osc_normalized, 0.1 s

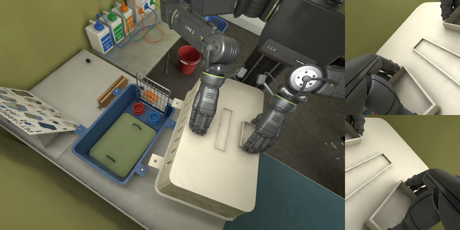R 542 -164 445, 4 2 -100, 94 35 4, 81, tips 14 -10 103, 18 91 103, 3 88 105, -10 87 102, -23 81 89. L 509 -13 445, 4 0 -100, -100 -7 -4, 81, tips 13 9 103, 18 -92 103, 4 -88 106, -10 -87 102, -24 -83 89. Base. Camera 813 -179 903, -44 -13 -89, -51 85 12

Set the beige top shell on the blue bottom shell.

[0.000, 0.000, 0.000, 0.000, 0.000, 0.000, -0.78, 0.000, 0.000, 0.000, 0.000, 0.000, 0.000, 0.000, 0.000, 0.000, 0.000, 0.000, 0.000, 0.000, 0.000, 0.000, 0.001, -0.002, 0.002, 0.000, 0.000, 0.000, -0.78, 0.000, 0.000, 0.000, 0.000, 0.000, 0.000, 0.000, 0.000, 0.000, 0.000, 0.000, 0.000, 0.000, 0.000, 0.000, 0.000, 0.000, 0.000]
